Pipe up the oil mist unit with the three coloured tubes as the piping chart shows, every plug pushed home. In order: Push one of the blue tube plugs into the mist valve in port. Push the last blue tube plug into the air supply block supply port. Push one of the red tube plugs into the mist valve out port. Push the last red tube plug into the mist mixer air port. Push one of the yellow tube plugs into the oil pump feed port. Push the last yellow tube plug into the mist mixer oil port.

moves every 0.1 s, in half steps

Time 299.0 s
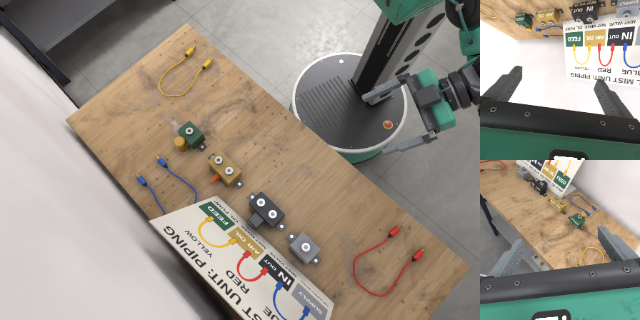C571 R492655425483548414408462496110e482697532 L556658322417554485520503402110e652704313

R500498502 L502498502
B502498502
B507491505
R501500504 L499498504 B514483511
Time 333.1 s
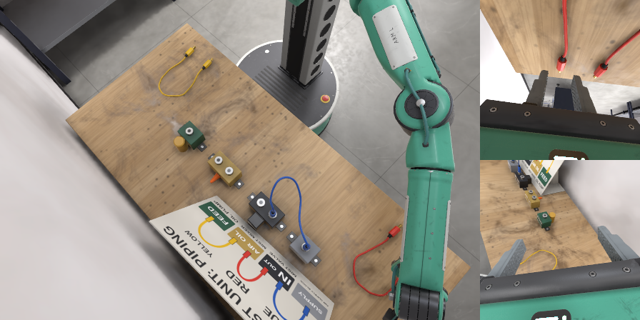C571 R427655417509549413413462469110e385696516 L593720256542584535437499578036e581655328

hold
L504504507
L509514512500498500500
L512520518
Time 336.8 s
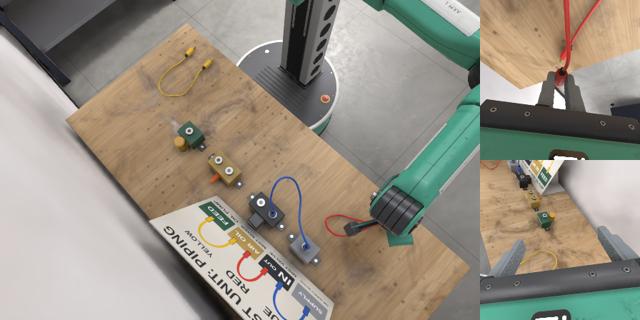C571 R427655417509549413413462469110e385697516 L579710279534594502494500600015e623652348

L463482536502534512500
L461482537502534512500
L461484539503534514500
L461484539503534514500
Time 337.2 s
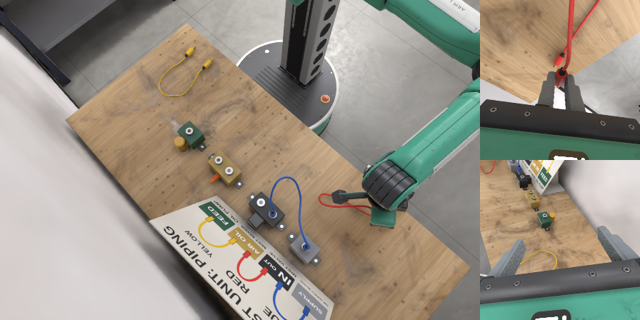C571 R427655417509549413413462469110e385697516 L569706287523597494524500597015e627654351

L461484537505534513500
L459484537504534511500
L459486537504532511500
L457488538506534511500
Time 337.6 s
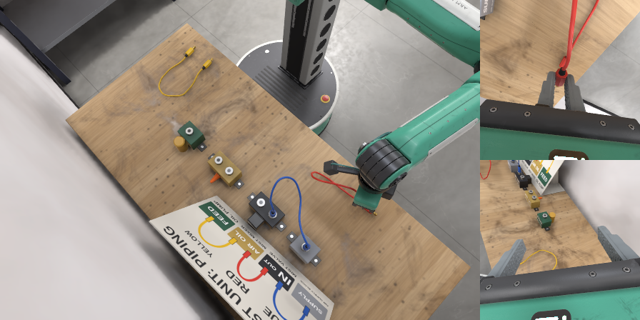C571 R427655417509549413413462469110e385697516 L561703294514599493545500589015e629656353

L458488535508534511500
L458488535508534511500
L458488535508534511500
L458488535508534511500
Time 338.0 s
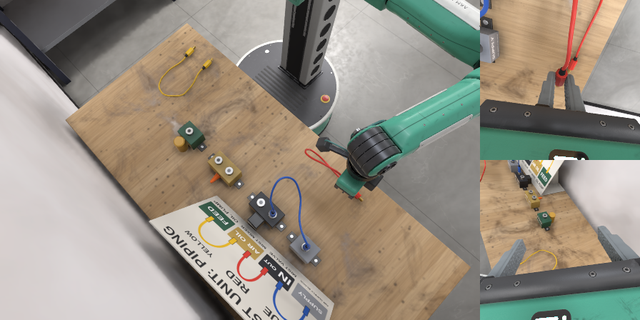C571 R427655417509549413413462469110e385697516 L551701302503600497569500572015e629655353

L458488533510534508500
L458490533510534508500
L460490531512534508500
L460490531511534506500
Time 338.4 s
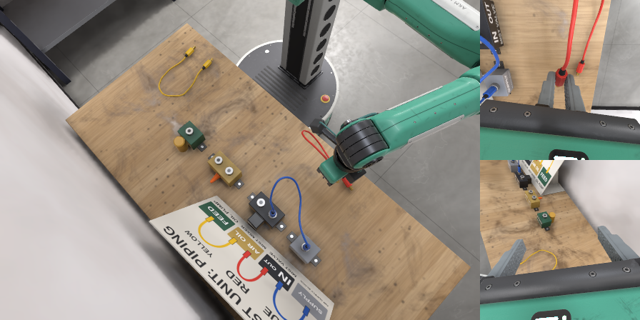C571 R427655417509549413413462469110e385697516 L542699309497600505585500552015e626653350

L459492529511534506500
L461492529511534506500e474478481
Re501500506 L463492526511534506500e471474480
L463492526511534504500
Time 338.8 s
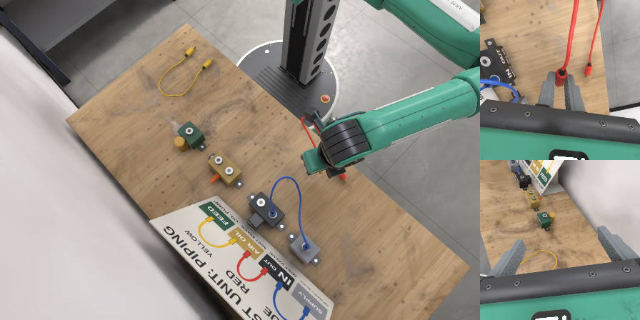C571 R427655417509549413413462469110e385696517 L534698314496599513595500531015e620649346

L462492524513534501500
L462494522513534501500
L464494522513534501500
L465494520513534501500
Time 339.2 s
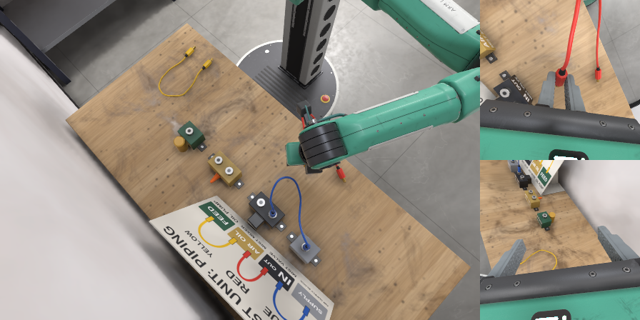C571 R426655417509549413413462469110e385696517 L526697319499597523600500505015e612644341

L467494517512534499500e450476476
L467496517512534498500e446472477
L466494515512534498500
L468496513514534497500
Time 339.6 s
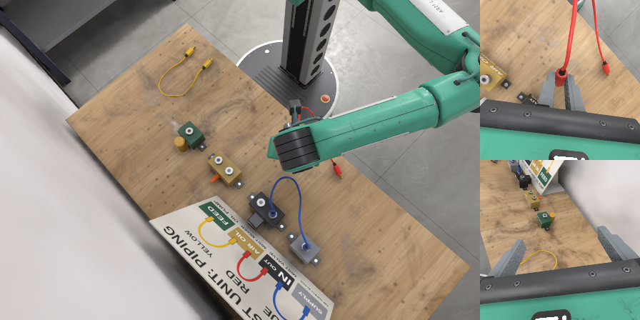C571 R426655417509549413413462470110e385696516 L517696322508594532597500475015e601639336

L470498512511534496500
L471496510511534496500
L473496508511534494500
L473498506511534494500
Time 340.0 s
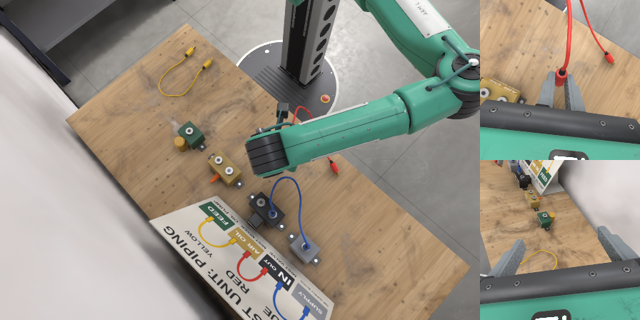C571 R427655417509549413413462470110e385696516 L511696324521590537587500451015e588637332

L475498505511534494500
L476498503509534492500
L478498501509534492500
L478498501508534490500e433486494
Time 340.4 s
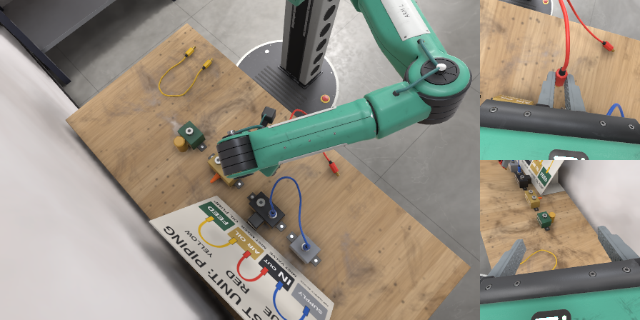C571 R426655417509549413413462470110e385696516 L505696324536586537571500430015e575635329

L479500498508534490500
L479500496506534491500
L483502495506534489500
L484500493506536489500e433480504
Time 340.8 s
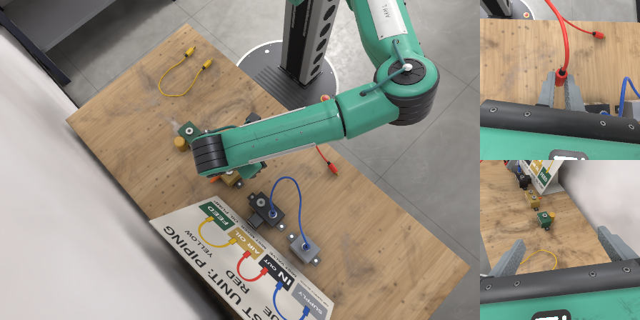C571 R426655417509549413413462470110e385696516 L501697323549581531554500416015e562634328

L484500493506534489500e436476507
L484498491504534489500
L487502488502534489500
L489502488501534487500e448496507
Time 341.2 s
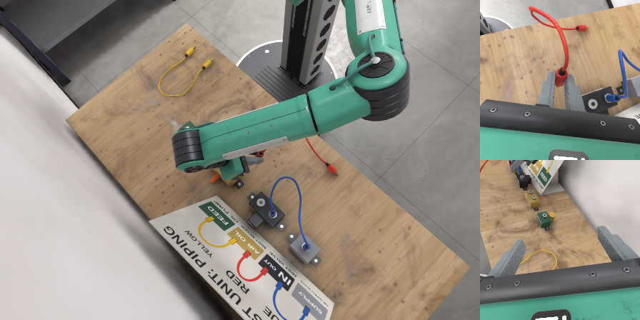C571 R426655417509549413413462470110e385696516 L497698321564575518527500404015e550631330

L489502488501536487500e447486511
L489502486501536487500e451486512
L491502486501534487500e457496509
L493504485499534488500e463498508
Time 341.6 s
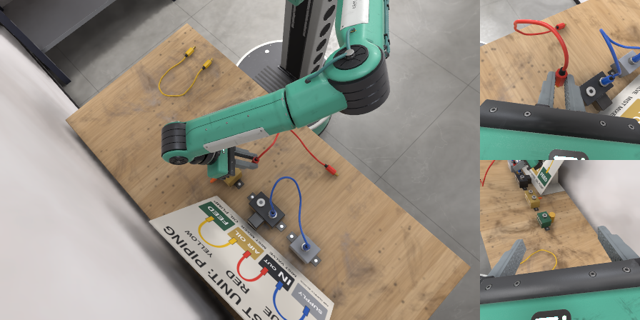C571 R426655417509548413413462470110e385696516 L494699317573568500500500400015e541628332

L494504483498534488500e467496509
L496504480497534486500
L496504480497534486500
L497506476498536488500
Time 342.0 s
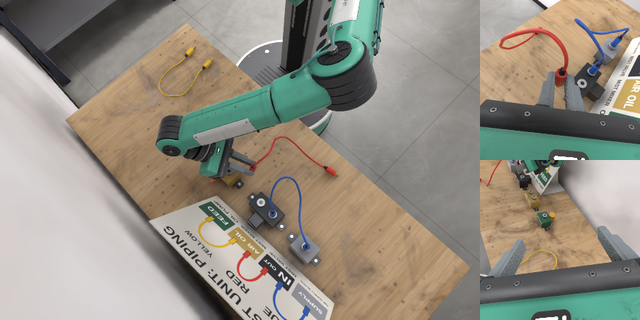C571 R426655417509548413413462470110e385696516 L493700313577560480474500403015e535627334

L497510468496536489500
L502516459494532489500
L506524450496522493500
L509528447500510498500
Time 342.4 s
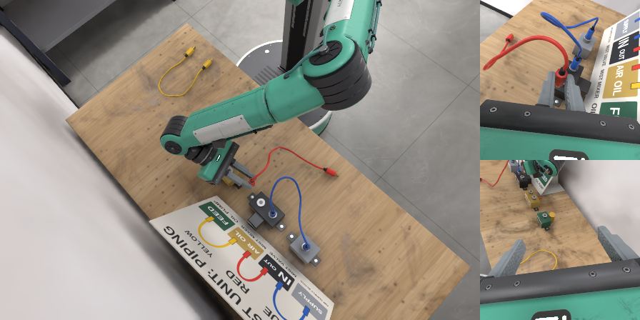C571 R426655417509548413413462470110e385696516 L493704304575554461453500412015e533628334

L514526458498504500500e502528491
L513520477e505524493
L508510490
hold
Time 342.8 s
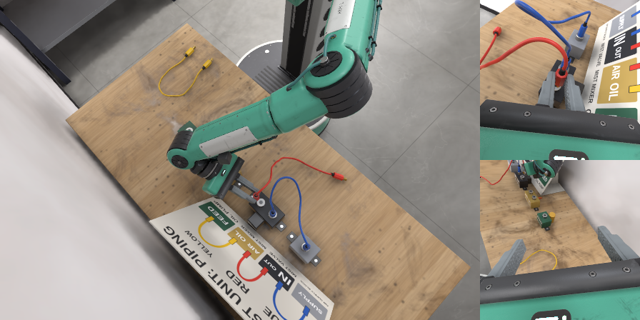C571 R426655417509549413413462469110e385696516 L495709297574553459452500412015e534632333

hold
hold
L502498502
hold
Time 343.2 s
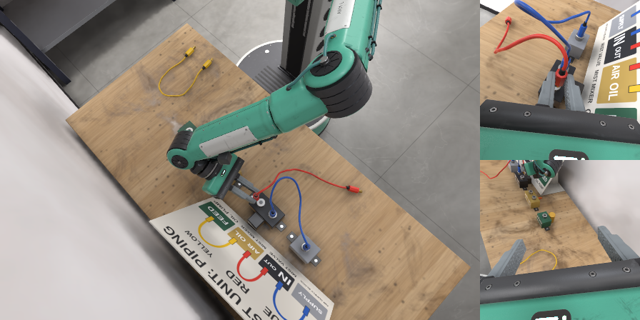C571 R426655417509548413413462470110e385696516 L495709297574553459452500412015e534632333

L502498502
L504498499
hold
hold
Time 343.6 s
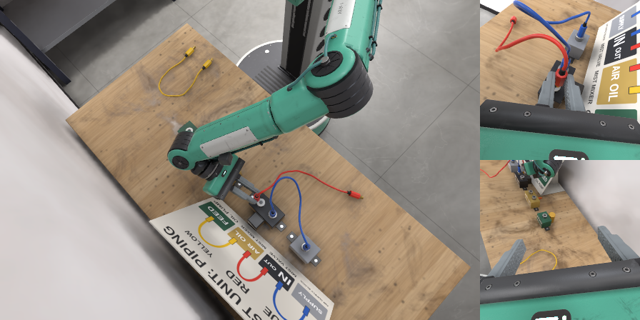C571 R426655417509548413413462470110e385696516 L495709297574553459452500412015e535632333

L500498502
hold
hold
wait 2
L510508500502502498500
